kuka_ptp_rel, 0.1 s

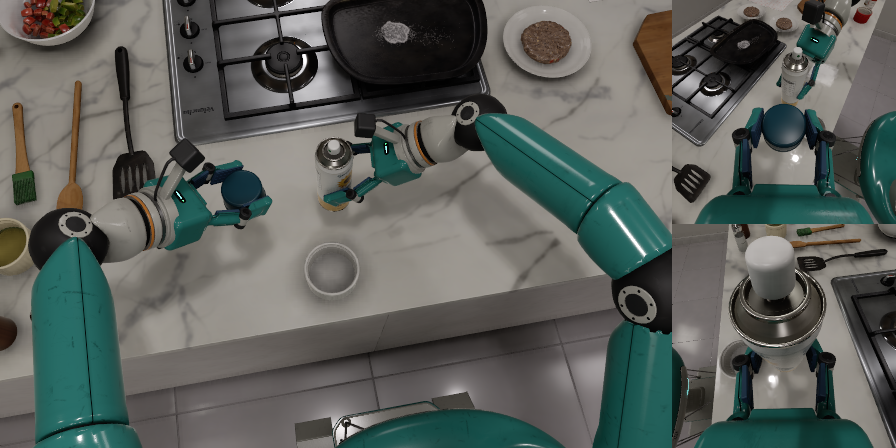R joints -17 39 78 38 53 -88, 566 82 160, 8 79 -60, 99 -11 0, 51. L joints 10 9 88 36 66 93, 522 204 269, 39 -72 -57, -88 -48 0, 51. Torso joints 503. Camera 200 142 954, 35 -6 -94, -17 -98 0

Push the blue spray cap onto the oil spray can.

R: PTP_REL {A1 -0.01, A2 -0.04, A3 0.05, A4 0.01, A5 -0.02, A6 -0.01}
R: GRIP(41.4)
L: PTP_REL {A1 -2.05, A2 0.63, A3 -1.57, A4 -0.65, A5 0.40, A6 1.91}
L: GRIP(41.9)
